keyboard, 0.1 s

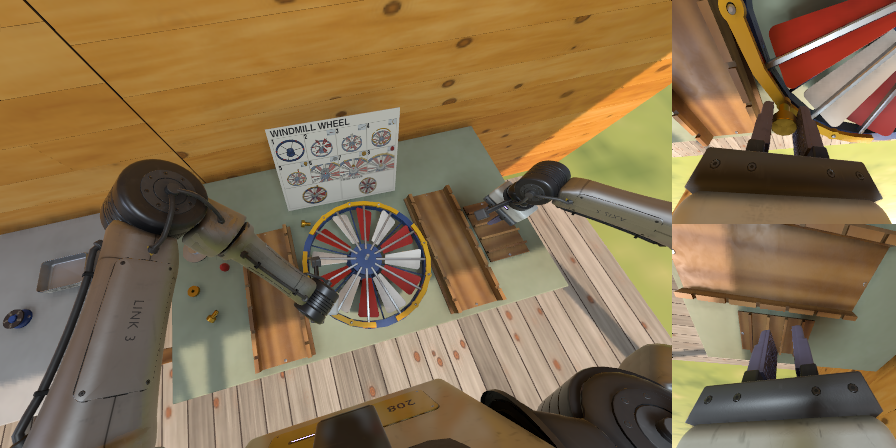R 441 607 264, -1 100 0, -56 0 83, 22. L -42 692 29, -1 100 0, 100 1 -7, 27. Base. Head -15 69. Camera 800, 0 93 36, 100 0 0

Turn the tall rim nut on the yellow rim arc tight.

L> e12 x27
